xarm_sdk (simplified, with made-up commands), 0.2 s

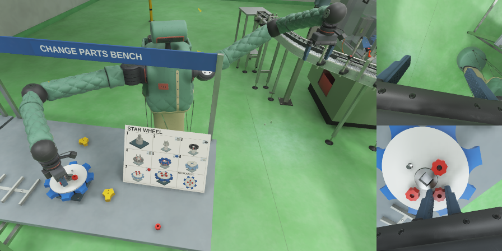R 746 -532 113, 0 0 -100, 76 64 0, 23. L 419 738 514, 0 0 -100, 0 -100 0, 110. Base. Camera 1390 -73 970, -74 12 -66, 14 99 3
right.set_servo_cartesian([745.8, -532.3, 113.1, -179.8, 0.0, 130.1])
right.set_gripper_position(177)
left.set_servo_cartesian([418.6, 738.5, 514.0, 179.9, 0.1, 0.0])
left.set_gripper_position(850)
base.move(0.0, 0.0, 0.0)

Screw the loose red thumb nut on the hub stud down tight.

right.set_servo_cartesian([746.4, -533.8, 113.9, -179.7, 0.0, 103.0])
right.set_gripper_position(0)
left.set_servo_cartesian([418.5, 738.1, 514.2, 179.9, 0.0, 0.0])
base.move(0.0, -0.1, 0.0)
